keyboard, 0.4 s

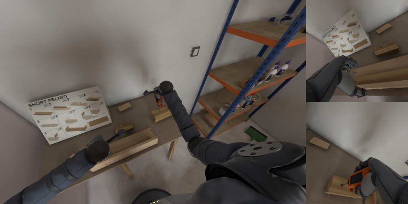R 33 543 546, 4 100 6, -25 -5 97, 35, tips 0 19 123, 22 66 124, 6 72 125, -13 76 122, -27 69 109. L -253 589 232, -1 100 0, 70 1 -72, 77, tips 15 -1 125, 21 -92 126, 4 -93 126, -13 -93 122, -27 -94 107. Base. Camera 1602, 0 72 69, 100 0 0

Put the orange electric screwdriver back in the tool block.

R> a2 f3 s1 x16
